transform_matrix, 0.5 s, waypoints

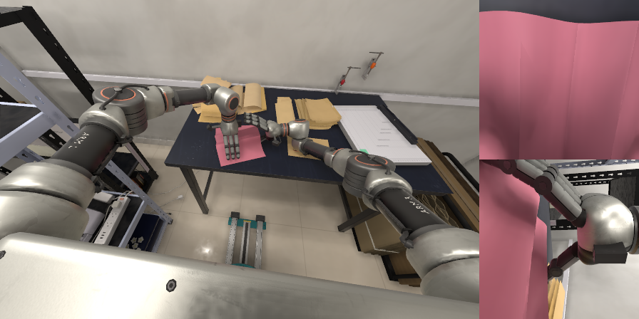R 666 45 821, -14 98 -11, -2 10 99, 108, tips 0 -40 141, 23 86 141, 0 86 141, -23 86 141. L 656 125 752, -1 -1 -100, 96 29 -2, 126, tips 0 99 129, 23 -95 133, 0 -95 133, -23 -95 133. Camera 122 9 1319, 61 8 -79, 13 -99 0
right matrix: -0.990 -0.020 -0.143 0.666 -0.144 0.104 0.984 0.045 -0.005 0.994 -0.105 0.821; gripper: 0.108; thumb: 0.000 -0.040 0.141; index: 0.023 0.086 0.141; middle: 0.000 0.086 0.141; ring: -0.023 0.086 0.141
left matrix: -0.294 0.956 -0.013 0.656 0.956 0.294 -0.008 0.125 -0.004 -0.015 -1.000 0.752; gripper: 0.126; thumb: 0.000 0.099 0.129; index: 0.023 -0.095 0.133; middle: 0.000 -0.095 0.133; ring: -0.023 -0.095 0.133

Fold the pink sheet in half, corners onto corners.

right matrix: -0.991 -0.017 -0.132 0.667 -0.133 0.099 0.986 0.046 -0.003 0.995 -0.100 0.819; gripper: 0.110; thumb: 0.000 -0.042 0.142
left matrix: -0.297 0.955 -0.001 0.656 0.955 0.297 0.002 0.126 0.002 -0.001 -1.000 0.747; thumb: 0.000 0.088 0.138; index: 0.023 -0.084 0.141; middle: 0.000 -0.084 0.141; ring: -0.023 -0.084 0.141
